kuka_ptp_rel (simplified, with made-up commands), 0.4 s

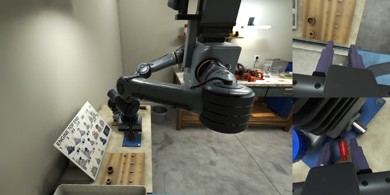R joints 73 -1 -128 34 -55 53 -3, 500 -46 52, -43 37 -82, 66 76 0, 34. L joints 117 72 -119 119 -72 16 47, 400 325 303, 0 -26 -97, -100 0 0, 30. Torso joints 722. Base. Camera 326 835 772, 1 -89 -46, -100 -2 0

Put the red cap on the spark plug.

R: PTP_REL {A1 -2.90, A2 -2.78, A3 -4.67, A4 -6.22, A5 4.22, A6 4.30, A7 2.18}
L: PTP_REL {A1 -0.02, A2 -0.05, A3 0.00, A4 -0.02, A5 0.06, A6 0.00, A7 0.03}
